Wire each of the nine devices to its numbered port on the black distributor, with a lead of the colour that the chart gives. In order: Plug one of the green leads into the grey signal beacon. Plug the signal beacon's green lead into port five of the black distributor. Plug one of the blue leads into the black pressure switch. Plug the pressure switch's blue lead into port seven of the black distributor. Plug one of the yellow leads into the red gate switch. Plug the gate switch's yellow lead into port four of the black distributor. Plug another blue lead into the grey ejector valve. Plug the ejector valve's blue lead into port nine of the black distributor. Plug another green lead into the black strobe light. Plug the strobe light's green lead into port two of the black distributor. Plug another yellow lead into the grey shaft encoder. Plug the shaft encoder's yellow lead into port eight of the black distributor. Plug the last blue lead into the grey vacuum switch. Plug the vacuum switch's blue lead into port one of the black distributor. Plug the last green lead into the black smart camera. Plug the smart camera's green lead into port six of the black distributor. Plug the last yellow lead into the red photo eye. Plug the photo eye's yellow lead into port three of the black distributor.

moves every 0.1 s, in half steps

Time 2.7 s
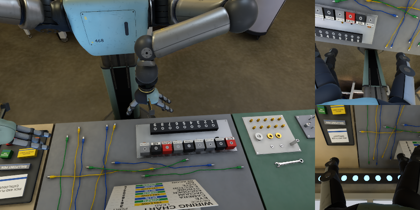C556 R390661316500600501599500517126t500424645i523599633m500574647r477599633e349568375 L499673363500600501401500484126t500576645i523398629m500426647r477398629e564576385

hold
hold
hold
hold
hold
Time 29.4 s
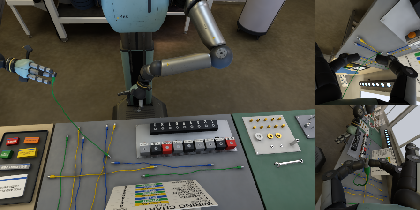C556 R400659396596526494514431429006t500485628i523585642m500509630r477585642e337606478 L476727401462587469563499422032t500526629i523399630m500476631r477397629e577639411

R504462518526514476500 L451498428500508502500e454490477
R503460516526514476500 L459494417498506502500e456482476
R502458512524516477500 L462492412498506502500
R502460510522514479500 L463494420500506502500
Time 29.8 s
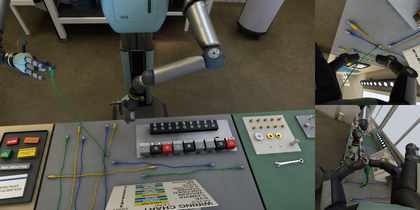C556 R400650398598512486495445416006t500485628i523585642m500509630r477585642e338609488 L466727382459587471559500419032t500526629i523399630m500476631r477397629e568636406

R502474508514508487500 L478494449
hold
L502498502498500500500
R503498504500500500500 L503498504
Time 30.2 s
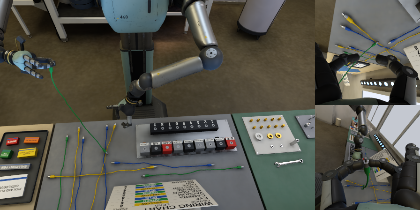C556 R400648399598508485491449414006t500485628i523585642m500509630r477585642e339611491 L464727378459587471558500418032t500526629i523399630m500476631r477397629e564635405

hold
hold
hold
hold
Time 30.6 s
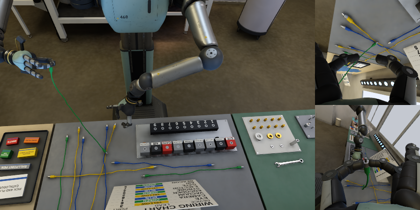C556 R400648399598508485491450414006t500485628i523585642m500509630r477585642e339611491 L464727378459587471558500418032t500526629i523399630m500476631r477397629e564635405

hold
hold
hold
hold
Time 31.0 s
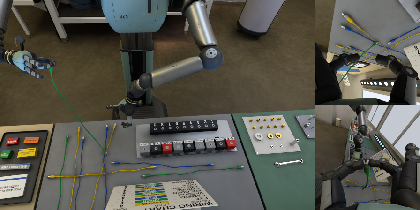C556 R400648399598508485491449414006t500485628i523585642m500509630r477585642e339611491 L464727378459587471558500418032t500526629i523399630m500476631r477397629e564635405

hold
hold
hold
hold
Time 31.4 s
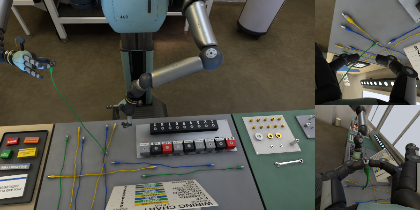C556 R400648399598508485491449414006t500485628i523585642m500509630r477585642e339611491 L464727378459587471558500418032t500526629i523399630m500476631r477397629e564635405

hold
hold
hold
R508496498
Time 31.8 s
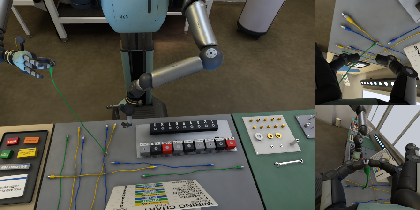C556 R400648399598508485491450414006t500485628i523585642m500509630r477585642e339611491 L464727378459587471558500418032t500526629i523399630m500476631r477397629e564635405

R534488477505502503500
R562478455507506505500
R574472444507506505500
R576472444507506505500
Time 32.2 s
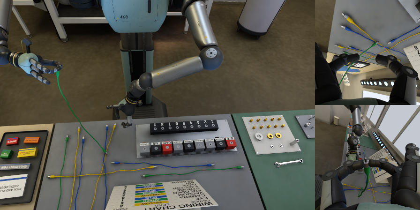C556 R413644389598512483490454412006t500485628i523585642m500509630r477585642e338613485 L464727378459587471558500418032t500526629i523399630m500476631r477397629e564635405

R574472444507506505500
R576470444507506505500
R576472444507506505500
R576472444507506505500
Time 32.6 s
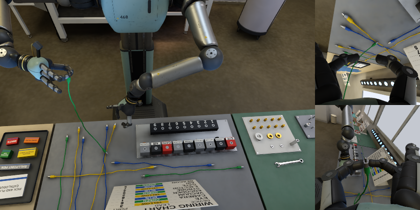C556 R429639376597517480489458410006t500485628i523585642m500509630r477585642e337612471 L464727378459587471558500418032t500526629i523399630m500476631r477397629e564635405

R576472444507506507500
R576472444507506507500 L500502498
R574472444507508505500 L492514481500496500500
R576472444507508505500 L483528467498490500500
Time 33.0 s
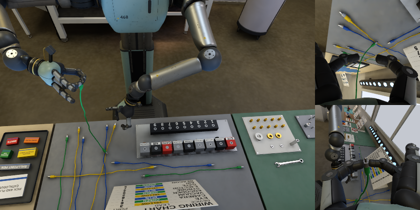C556 R445633363595522477486463408006t500485628i523585642m500509630r477585642e340610453 L463729375460587470559500420032t500526629i523399630m500476631r477397629e563636405

R576472444507506505500 L479534457498488502500
R571474449507506505500e530476418 L479536455498488502500
R550474465505504503500 L479534455498488500500
R527474484 L479534455498488500500
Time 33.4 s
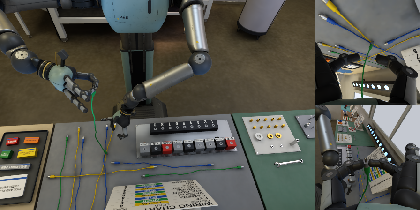C556 R458629353593526476485467407006t500485628i523585642m500509630r477585642e345606437 L458737365462586466566500425032t500526629i523399630m500476631r477397629e554642405

R509482496500502500500 L477534458496488503500
L478532460496488503500
L480534461498488500500
L483536467498488500500
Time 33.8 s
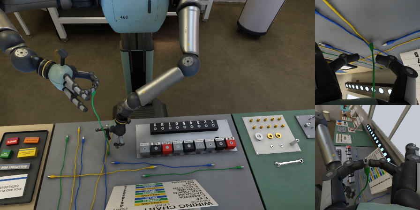C556 R458627353593526475484467407006t500485628i523585642m500509630r477585642e346605436 L453745355465585462573499432032t500526629i523399630m500476631r477397629e544647406

L484538473498490502500
L488536480498490502500
L494520491
L498504502e486498501
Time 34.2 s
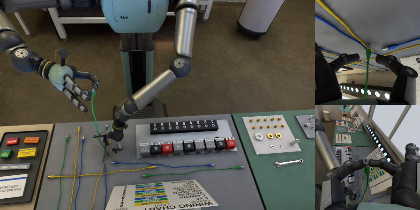C556 R458627352593526475484467407006t500485628i523585642m500509630r477585642e346605436 L450752351466585459577500436032t500526629i523399630m500476631r477397629e536652409

hold
hold
hold
L502498502
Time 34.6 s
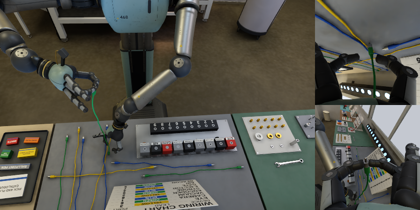C556 R458627352593526475484467407006t500485628i523585642m500509630r477585642e346605436 L450752352466585459577500436032t500526629i523399630m500476631r477397629e535651409

R504498501 L504498501
hold
hold
hold
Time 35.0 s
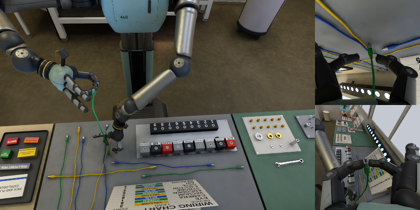C556 R458627352593526475484467407006t500485628i523585642m500509630r477585642e346605435 L450752351466585459577500436032t500526629i523399630m500476631r477397629e536651409

R503498504
hold
hold
hold
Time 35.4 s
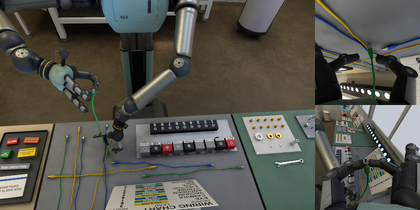C556 R458627352593526475484467407006t500485628i523585642m500509630r477585642e346605435 L450752351466585459577500436032t500526629i523399630m500476631r477397629e536651409

hold
hold
L497514486505494505500
L492528471510488510500
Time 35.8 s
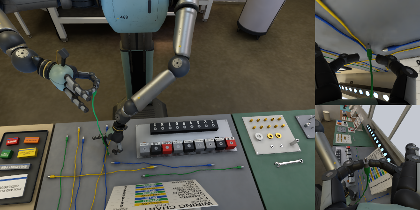C556 R458627352593526475484467407006t500485628i523585642m500509630r477585642e346605435 L450754349465585460579503438032t500526629i523399630m500476631r477397629e534652409

L488530472511488512500
L487524478510490510500
L491512487
L498500498500498502500
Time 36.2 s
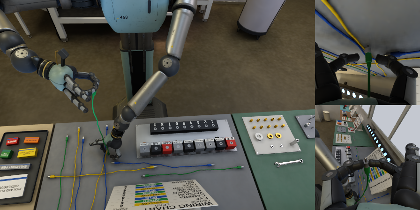C556 R458627352593526475484467407006t500485628i523585642m500509630r477585642e346605435 L447758344462585463581511443032t500526629i523399630m500476631r477397629e523656413

hold
Lt500498500m500502500
Lt500495500m500505500
hold
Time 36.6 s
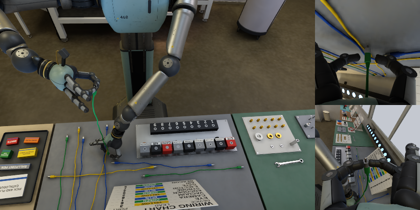C556 R459627352593526475484467407006t500485628i523585642m500509630r477585642e346605435 L447758345462585463582512443027t500524629i523399630m500479631r477397629e524656413

Lt500496500m500505500
Lt500497500m500505500
Lt500497500m500505500
Lm500505500
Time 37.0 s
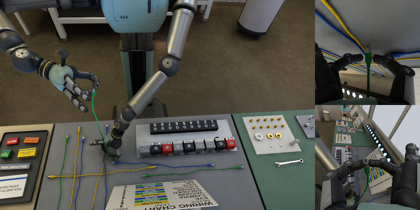C556 R458627352593526475484467407006t500485628i523585642m500509630r477585642e346605435 L447758345462585463582511443018t500520629i523399630m500484631r477397629e524656413

Lt500496499m500505500
L502496502t500496499m500505500
Lt500496499m500505500
Lt500496500m500505500
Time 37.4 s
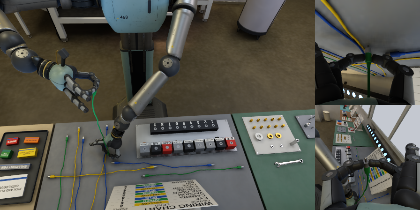C556 R458627352593526475484467407006t500485628i523585642m500509630r477585642e346605435 L447758345462585463582511443010t500517629i523399630m500489631r477397629e524656413

Lt500498498m500505497r500501501
Lt500492495i500502501m500515490r500505504
Lt500486490i500505504m500523481r500506505
Lt500484490i500507506m500524481r500506505
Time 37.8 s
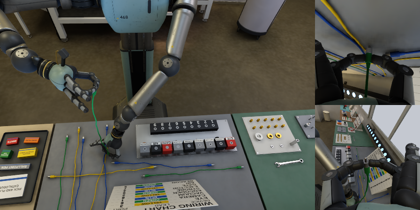C556 R458627352593526475484467407006t500485628i523585642m500509630r477585642e346605435 L447758345462585463582511443007t500515628i523404635m500490630r477402633e524656413

Lt500483490i500506505m500526480r500506505
Li500504503r500506505
Li500504503r500507505
Lr500507504
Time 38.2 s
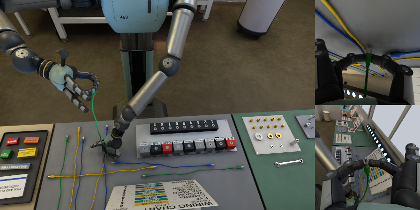C556 R458627352593526475484467407006t500485628i523585642m500509630r477585642e346605435 L447758345462585463582511443007t500515628i523409639m500490631r477409638e524656413

Lr500506504
Lr500506504
L503496504i500501501r500507504
Lr500504502
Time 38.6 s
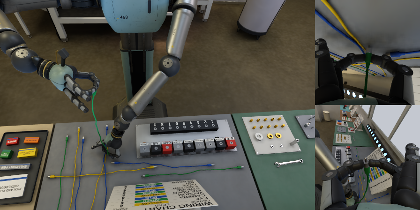C556 R458627352593526475484467407006t500485628i523585642m500509630r477585642e346605435 L447758345462585463582511443007t500515628i523411640m500490631r477416643e524656413

L503496504
Lm500527479r500502501
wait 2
R494494499499490496500 L503458495498510500500
R487490496498480492500 L504418487498522500500
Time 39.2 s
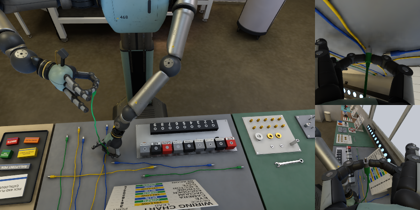C556 R458627352594525478487467407006t500485628i523585642m500509630r477585642e346605435 L447755344461585463580511441007t500515628i523411640m500490631r477419644e526654411

R484488493498478492500 L506400480498528498500
R487488495498478492500 L505402483498530498500
R493486497498480492500 L512408487498528498500
R504486501500482492500 L523418493498528498500
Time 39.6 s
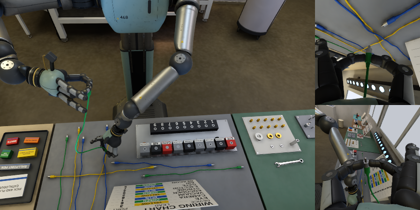C556 R455624351598519493500467406006t500485628i523585642m500509630r477585642e349605431 L448735340455584470566509426007t500515628i523411640m500490631r477419644e535641404

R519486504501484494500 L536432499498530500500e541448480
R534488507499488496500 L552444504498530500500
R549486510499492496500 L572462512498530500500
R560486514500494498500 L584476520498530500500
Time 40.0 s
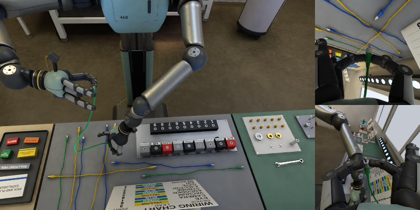C556 R461622352599515503507467406006t500485628i523585642m500509630r477585642e352606425 L459723341450584479548507413007t500515628i523411640m500490631r477419644e548632401

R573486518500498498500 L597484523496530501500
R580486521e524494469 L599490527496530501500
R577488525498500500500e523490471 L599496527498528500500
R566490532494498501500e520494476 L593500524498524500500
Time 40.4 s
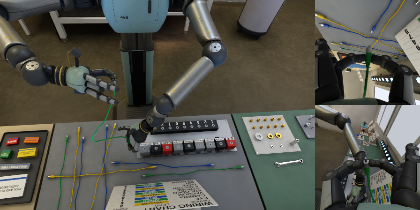C556 R477619356599514504509466406006t500485628i523585642m500509630r477585642e357604419 L480721346446583488528505404007t500515628i523411640m500490631r477419644e567627403

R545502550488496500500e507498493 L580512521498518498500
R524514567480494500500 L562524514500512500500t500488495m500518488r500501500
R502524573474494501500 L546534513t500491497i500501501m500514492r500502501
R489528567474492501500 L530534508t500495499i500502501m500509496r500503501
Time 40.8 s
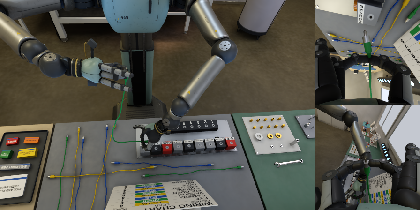C556 R483622368599516505512454412006t500485628i523585642m500509630r477585642e355605421 L494726350445583493519504402000t500510626i523411640m500497628r477420645e575627407

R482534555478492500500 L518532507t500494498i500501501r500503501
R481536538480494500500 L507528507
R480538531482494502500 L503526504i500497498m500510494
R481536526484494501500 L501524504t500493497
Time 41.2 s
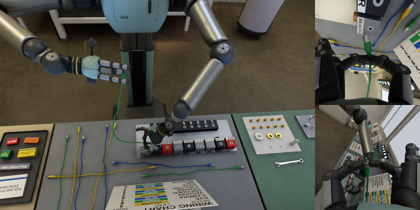C556 R478630377598517508516440421006t500485628i523585642m500509630r477585642e350607427 L496733350445583493519504402000t500510627i523414642m500497629r477423646e575631407

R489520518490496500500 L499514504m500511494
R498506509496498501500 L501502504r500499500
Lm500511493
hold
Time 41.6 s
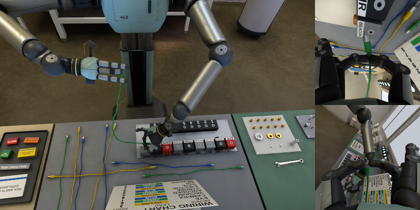C556 R477633379598517509518437425006t500485628i523585642m500509630r477585642e349608429 L496735351445584493519504402000t500510628i523414642m500497629r477422645e575632407

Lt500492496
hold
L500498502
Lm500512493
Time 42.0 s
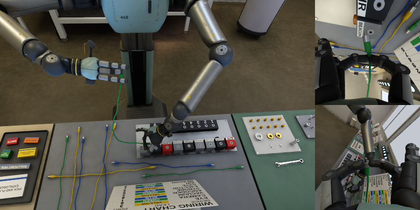C556 R477633379598517509518437425006t500485628i523585642m500509630r477585642e349608429 L496735351445584493519504402000t500510628i523414642m500497629r477422646e574632407

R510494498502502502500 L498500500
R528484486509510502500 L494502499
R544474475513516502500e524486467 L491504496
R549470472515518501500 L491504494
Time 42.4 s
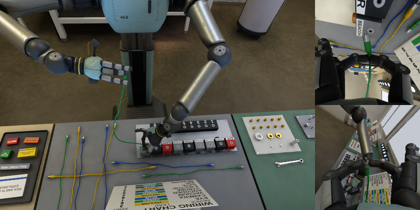C556 R482630376598518504514441420006t500485628i523585642m500509630r477585642e352606425 L494736350445583493519504402000t500510628i523414642m500497630r477422646e573633407

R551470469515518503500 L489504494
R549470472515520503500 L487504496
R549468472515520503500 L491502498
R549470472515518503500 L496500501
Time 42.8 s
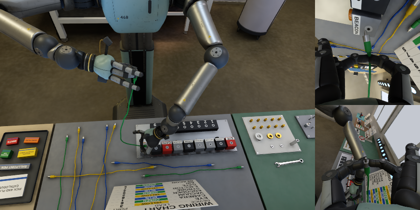C556 R492624368598521492503451413006t500485628i523585642m500509630r477585642e358603418 L492737348445584493519505402000t500510628i523414642m500497630r477422646e569634406

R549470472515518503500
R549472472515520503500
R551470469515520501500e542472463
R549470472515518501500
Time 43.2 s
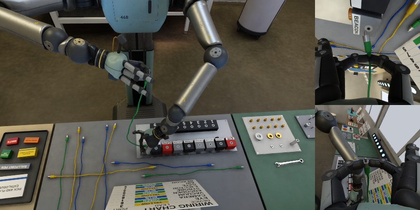C556 R503618361595524481492462408006t500485628i523585642m500509630r477585642e366598410 L492737348445583493519504402000t500510628i523414642m500497630r477422646e569634406

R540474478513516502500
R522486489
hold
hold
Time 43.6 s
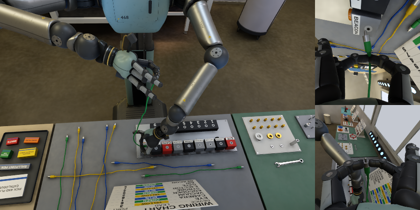C556 R509615357594526476485467407006t500485628i523585642m500509630r477585642e371595406 L492737348445583493519504402000t500510628i523414642m500497630r477422646e569634406

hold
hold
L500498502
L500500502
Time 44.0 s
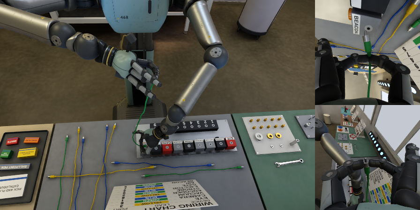C556 R508615357594526476485467407006t500485628i523585642m500509630r477585642e371595406 L492737348445583493519504402000t500510628i523414642m500497630r477422646e569634406

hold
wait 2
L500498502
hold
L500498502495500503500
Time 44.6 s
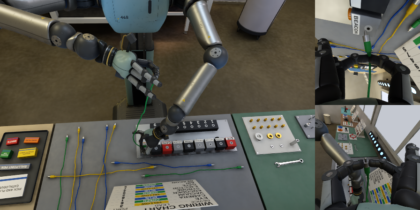C556 R508615357594526476485467407006t500485628i523585642m500509630r477585642e371595406 L492737348445583493519504402000t500510628i523414642m500497630r477422646e569634406

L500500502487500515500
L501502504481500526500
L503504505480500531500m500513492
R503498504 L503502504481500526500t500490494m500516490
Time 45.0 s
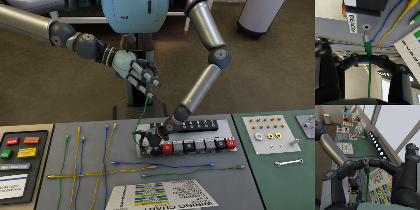C556 R508615357594526476485467407006t500485628i523585642m500509630r477585642e371595406 L491737348433573484519496402000t500510628i523414642m500497630r477422646e577640411

L502506502486500519500t500488492m500518487
L500508502492500512500
L498510502t500491495i500499499m500513492r500501500
R498498502 L498508502t500493496i500497498m500510493r500500499
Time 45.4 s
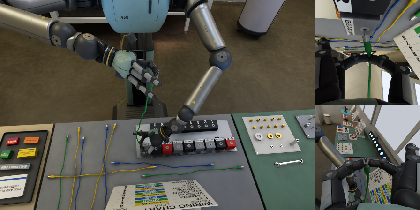C556 R508615357594526476485467407006t500485628i523585642m500509630r477585642e371595406 L491739348427565479519491402000t500510628i523414642m500497630r477422646e579645415

R498494502500502502500 L500504502t500501499i500496497m500500497r500491495
R496492503 L507502505501500496500t500510500i500488492m500486500r500483491e494492493
L516500509506496489500t500515501i500482486m500480501r500481489e500480490
L524496509509494484500t500516501m500480501r500487491
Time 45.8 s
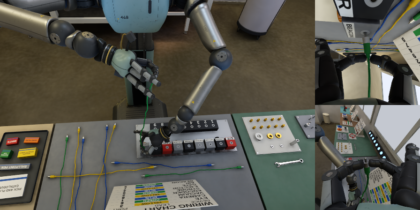C556 R508614357593527475485467407006t500485628i523585642m500509630r477585642e371595406 L493740349429568480520492402011t500516628i523408638m500487630r477409638e579643414

L527494511511494482500t500510501i500489491m500487501r500490492
L525496511511496482500t500505500i500494494m500495500r500492493
R501498504 L525498511511496482500t500501500r500494495
L527496511511494482500i500498498m500501500
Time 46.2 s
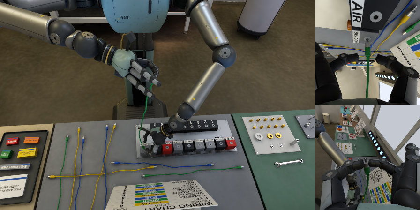C556 R508614357593527475485467407006t500485628i523585642m500509630r477585642e371595406 L498740351440578483523496403033t500526629i523400631m500475630r477399630e580638412

L527496511511494482500i500496497
L522496510509496484500
L511496506504498491500i500497497
Li500500499
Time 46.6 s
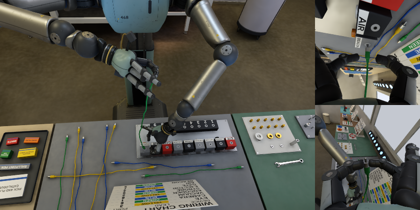C556 R508614357593527475485467407006t500485628i523585642m500509630r477585642e371595406 L503740352449585486526499404032t500526629i523397629m500476630r477397629e580634411

hold
hold
hold
L490506500502504498500i500500501
